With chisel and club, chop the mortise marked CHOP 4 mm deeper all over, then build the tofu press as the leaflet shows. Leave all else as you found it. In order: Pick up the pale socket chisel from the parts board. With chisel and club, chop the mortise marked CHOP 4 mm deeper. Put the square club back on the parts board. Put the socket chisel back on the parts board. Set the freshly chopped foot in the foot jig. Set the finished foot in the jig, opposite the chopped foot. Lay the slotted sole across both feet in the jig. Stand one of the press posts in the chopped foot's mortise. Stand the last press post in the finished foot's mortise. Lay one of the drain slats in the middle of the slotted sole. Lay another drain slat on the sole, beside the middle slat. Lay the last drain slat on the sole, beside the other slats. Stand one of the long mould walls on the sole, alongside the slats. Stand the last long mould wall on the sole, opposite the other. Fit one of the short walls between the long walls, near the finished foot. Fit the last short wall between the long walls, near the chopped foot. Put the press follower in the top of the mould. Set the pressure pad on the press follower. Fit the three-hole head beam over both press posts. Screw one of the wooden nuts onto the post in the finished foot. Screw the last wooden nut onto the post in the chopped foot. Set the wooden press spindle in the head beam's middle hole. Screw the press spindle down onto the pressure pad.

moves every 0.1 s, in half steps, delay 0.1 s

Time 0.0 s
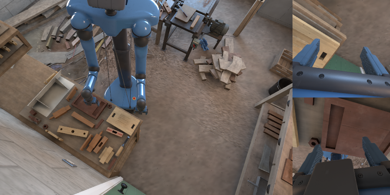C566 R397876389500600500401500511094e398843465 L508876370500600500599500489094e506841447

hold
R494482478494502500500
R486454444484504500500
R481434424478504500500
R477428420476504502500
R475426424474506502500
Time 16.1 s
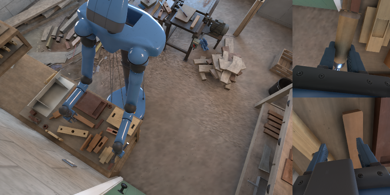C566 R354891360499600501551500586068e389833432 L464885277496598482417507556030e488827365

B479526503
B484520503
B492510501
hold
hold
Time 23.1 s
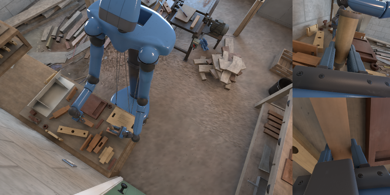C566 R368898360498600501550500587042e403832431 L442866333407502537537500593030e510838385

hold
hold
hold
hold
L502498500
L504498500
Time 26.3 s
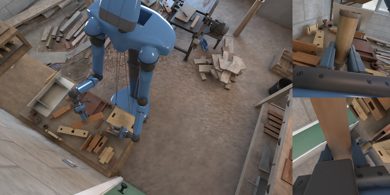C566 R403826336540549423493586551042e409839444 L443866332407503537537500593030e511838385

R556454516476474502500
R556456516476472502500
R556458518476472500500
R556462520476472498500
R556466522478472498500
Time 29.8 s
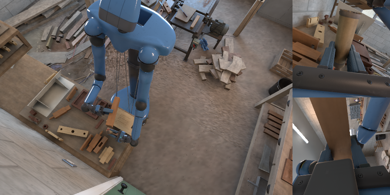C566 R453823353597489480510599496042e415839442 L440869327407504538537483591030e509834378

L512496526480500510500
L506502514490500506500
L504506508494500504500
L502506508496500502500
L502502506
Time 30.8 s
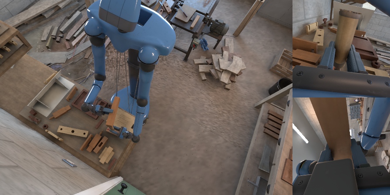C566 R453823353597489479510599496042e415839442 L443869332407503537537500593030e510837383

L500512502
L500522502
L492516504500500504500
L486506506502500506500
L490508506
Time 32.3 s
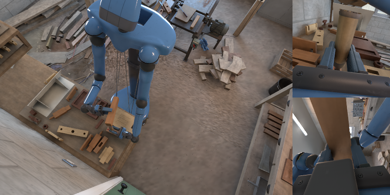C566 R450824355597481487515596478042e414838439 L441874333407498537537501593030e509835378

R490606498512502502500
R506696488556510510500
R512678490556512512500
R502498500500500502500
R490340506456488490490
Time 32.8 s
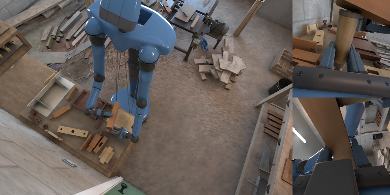C566 R450849355597487482512599492042e414838440 L441874333407498537537501593030e509835378

R490358502462490492460
R502540496516502504490
R510688488562512512490
R506612494538508506490
R496416502476496494490
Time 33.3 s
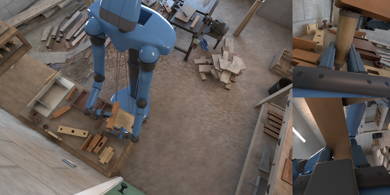C566 R450853355598490480510600498049e414838440 L441874333407498537537500593030e509835378

R488306506442488486490
R494420502478494494490
R506616492538506508490
R510690490560512512490
R502534498512502500500
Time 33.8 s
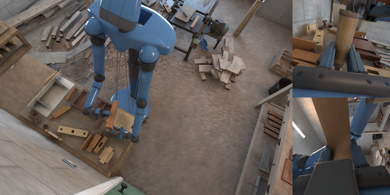C566 R450849355598488482511599495042e414838440 L441874333407498537537500593030e508835378

R492364506462492492460
R488332504454488490460 L500512502
R500500498504498500490
R510670488556510510490
R508646492548510508490
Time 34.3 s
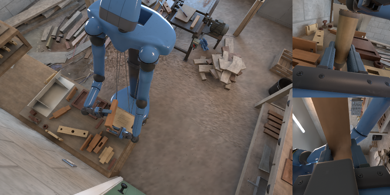C566 R450849354598489482511599495042e414838440 L441874333407498537537500593030e508835378

R496456502488498496500
R488322506450488490490
R494390502470492494490
R506584494528506506490
R510700488564514512490
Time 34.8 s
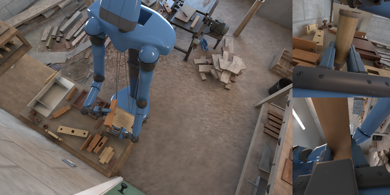C566 R449841355598486484512598486042e414838440 L441874333407498537537500593030e508835378

R502576496524506504500
R492388504468492494490
R488316506448486488490
R498460500492496498490
R510644490548510510490
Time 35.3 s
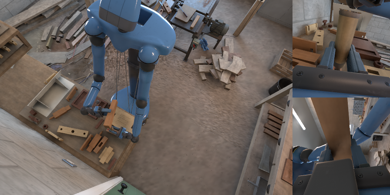C566 R449834355598484487514597480042e413837439 L441874333407498537537501593030e508834378

R510672490554512510490
R498496500498500498500
R488340504456490490490
R490360504460490490460
R502544496516502502490
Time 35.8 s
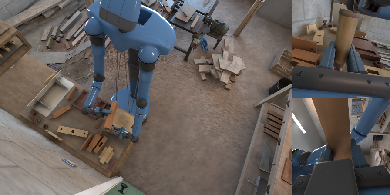C566 R448832355598482488515596477042e413838439 L441874333407498537537500593030e509835378

R510690486560512512490
R506610494536508506490
R494416504476496494490
R488310508444488488490
R496422502478494496490
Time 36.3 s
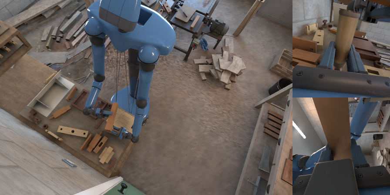C566 R449838355597484485514598484041e414838440 L441874333407498537537500593030e509835378

R508618492536506508490
R510692488558512510490
R500538498512502500500
R490362506460492492490
R488302508444488488490
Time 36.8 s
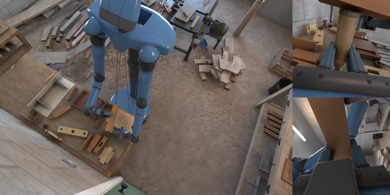C566 R449840355597484485514598484041e414838440 L441874333407498537537500593030e509835378

R494376506464490494490
R498462502488496498490
hold
R498500498500500498500
hold
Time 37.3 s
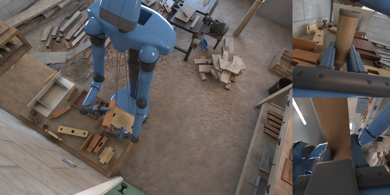C566 R448824356597479492518594470041e413837438 L441874333407498537537500593030e509835378

hold
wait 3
R500500496
hold
R500498496
hold
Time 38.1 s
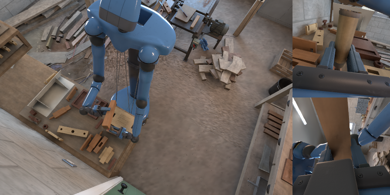C566 R448824356597479492518594470041e413837437 L441874333407498537537500593030e509835378

hold
R506500528498500500500
R512518552504502502500
R514606532532508506500
R514702500564514510500
R510668492552510508500
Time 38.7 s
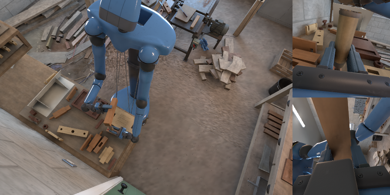C566 R450834362598483487514597479041e415841446 L441874333407498537537501593030e508835378

R498474500490498500500
R488318506448488492490
R494384506468492494490 L500504502
R506584496528504504490
R512694490562512508490
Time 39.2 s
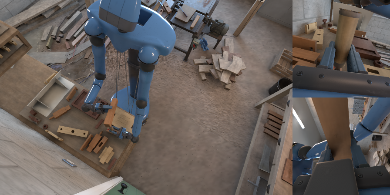C566 R451836362598484487513597480041e416841447 L441875333407499537537500593030e508835378

R502556498518504502500
R490366506460492496460
R490330508452490492490
R502500500502500500490
R512674490556510508490
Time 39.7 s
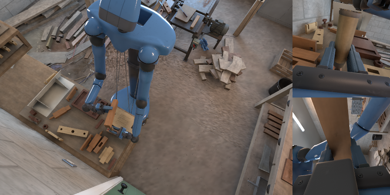C566 R450832363598483488514596477041e415841446 L441875333407499537537500593030e508835378

R508632494542508506500
R494434504478496498500
R486302510442488490490
R490336510450490492490
R498434506480494496490
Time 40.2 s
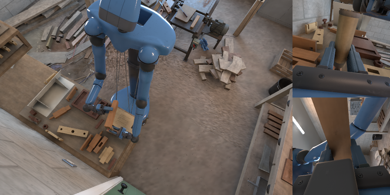C566 R450833362598483487514596477041e415841447 L440875333407499537537500593030e508835378

R498486500496498498490
hold
R498498500498500498500
hold
hold
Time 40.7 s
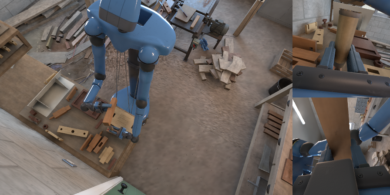C566 R450824363598480491516594469041e415840445 L440875333407499537537500593030e508835378

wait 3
R500498500
hold
hold
R506498506 L500494500
R508498512498498500500 L500486500
R506498510 L508486498498500498500
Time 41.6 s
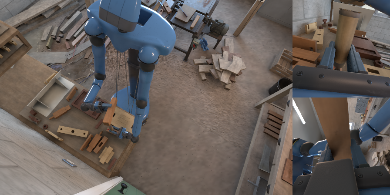C566 R450824364598480491517594469041e415841446 L440875333407499537537500593030e509835380

R504514504504500500500 L514496498498500498500
R510604496534506506500 L510504498
R516702488564512510500 L504512498
R514668494552510508500 L500514500
R498476502492500500500
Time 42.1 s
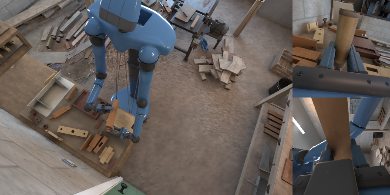C566 R453852364598488482512599497043e417841449 L443874332407500537537500593030e509834378

R484322506448490494490
R490386502468492496490
R506586492530504504490
R514694488564512508490
R504556496520504502500
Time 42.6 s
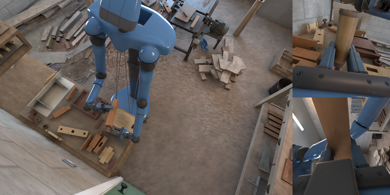C566 R453848364598487483512599494041e417842449 L443874332407499537537500593030e509835378

R488366506460492494460
R486330508452488494490
R500502498502498502490
R512674486556510508490
R510632492542508504500
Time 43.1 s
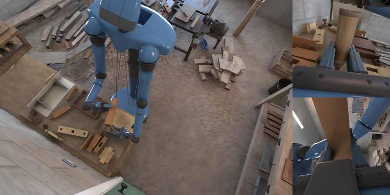C566 R452836364598485487512598482041e416841448 L443874332407499537537501593030e509835378

R494434502478496496500
R484312508446488492490
R494422504480496498490
R510622490540508506490
R514686488558510508490
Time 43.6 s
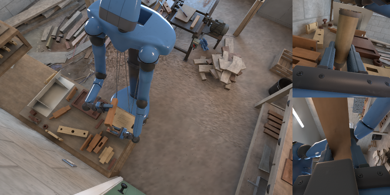C566 R452833365598484488513597478041e416841448 L442874332407499537537501593030e509834378

R500518498506500500500
R486342506454490492490
R488360506458492494460
R504544496516502504500
R514692486562512510500
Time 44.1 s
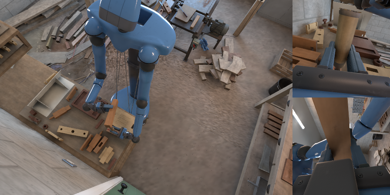C566 R452832365598483489514596476041e416841448 L442874332407499537537501593030e509835378

R506596494530506504500
R490398504468494496500
R484316508444490492500
R498464502488498498500
R512652488548508506500
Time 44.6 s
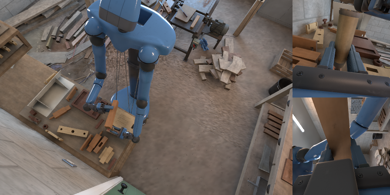C566 R451830365598483489514596476040e416841448 L442874332407499537537501593030e509834378

R512664490552508506500 L498512500500500496500
R498476502492498498500
R486324508450490494500
R492388504470494496500
R506586492530504504500
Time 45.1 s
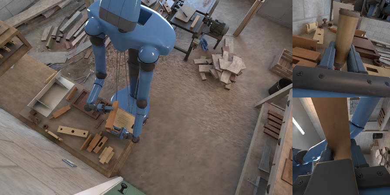C566 R451831365598483489514596475040e416841448 L442874332407500537537500593030e509834378

R514696486562510508500
R504558496518504502500
R488368506460494494500
R486332508450490494500
R500504498502498502500
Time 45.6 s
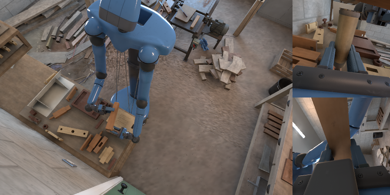C566 R452835364598483487514597480040e416841448 L442874332407500537537500593030e509834378

R514676486556510508500 L500512500
R510634492542508504500
R494434504478496498500
R484312508446490492500
R494422502478496496500
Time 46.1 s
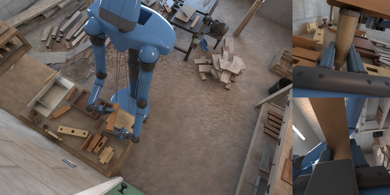C566 R452845364598487484512599490040e416841449 L442874332407500537537500593030e509835378

R510622490540506506500
R514684488558510508500
R500518498506502500500
R486344506452492494500
R488358506458490494500
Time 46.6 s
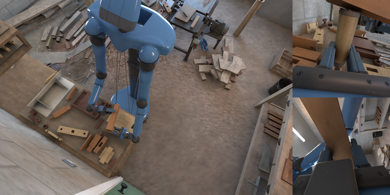C566 R452844364598486484512599489040e416841449 L442874332407500537537500593030e509835378

R504544496516502502500
R514692486562512508500
R508598496532506504500
R492398506468494496500
R484318508444490492500
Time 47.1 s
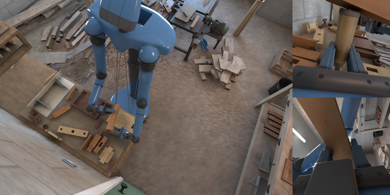C566 R453848364598488483511599494040e416842449 L442874332407500537537500593030e509835378

R496462500488498498500
R512650488548508508500
R512662490552508508500
R498476502492498498500
R486324508448490492500
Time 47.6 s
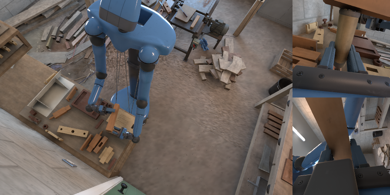C566 R453852364598489482510599496042e417842449 L442874332407500537537500593030e509834378

R490388504468494494500
R506586492530504504500
R514696486562510508500
R504558496518504502500
R488368506458494494500
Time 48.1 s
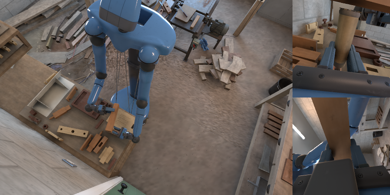C566 R453852363598489482511599499043e416841449 L442874332407500537537500593030e509835378

R486332508450490494500
R502502498502500502500
R514676486556510508500
R510634494 L498514500
R494434504478496498500
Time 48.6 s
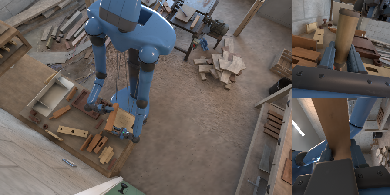C566 R453849363598488482511599496040e416841449 L442874332407500537537500593030e509835378

R482306508442490492500
R486338508450490492500
R494434504478494496500
hold
hold
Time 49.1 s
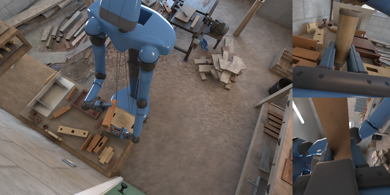C566 R451824366598481492516594469040e415841446 L442875332407499537537500593030e509834378

hold
hold
hold
R500500494
hold
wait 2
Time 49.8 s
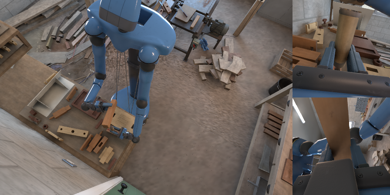C566 R451824365598480492517594470040e415840446 L442875332407499537537500593029e509834378

R506500522498498500500
R514518540502496502500
R520610524532504506500
R522708496566512510500
R512656492550508508500
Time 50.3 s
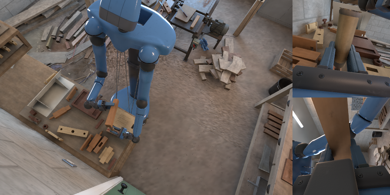C566 R455848370598487485512599494040e418843454 L442875332407500537537501593029e509834378

R494452500482496500500
R482316504444490492500
R492418500478496496500
R510624490542506506500
R514674490556510506500
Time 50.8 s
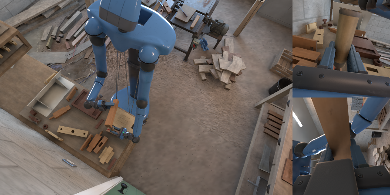C566 R455845370598487487511599490040e418843454 L442875332407499537537500593029e509834378

R498496500498500498500
R484326506448490494500
R490384504468492496500
R508590492530504504500
R514690486560512508500
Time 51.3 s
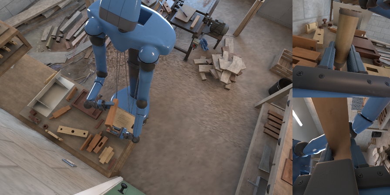C566 R454836371598485490513597481040e417842452 L442875332407499537537500593029e509834378

R502538498512502500500
R486346506454490494500
R486358506460490496500
R504548496518502504500
R516692486562512508500
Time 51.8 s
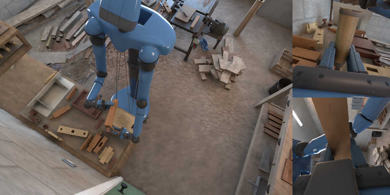C566 R454840370598487488512598486040e418843453 L442875332407499537537500593029e509834378

R506578496524504502500
R488376504460494496500
R484332506450490494500
R500502498502500500500
R516682486558512508500
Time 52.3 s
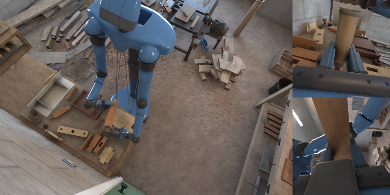C566 R454837370598485489513598483040e417843453 L442875332407499537537500593029e509834378

R510620494538506504500
R492412506470494496500
R484318508446488492500
R496462500490498498500
R512658488550510508500
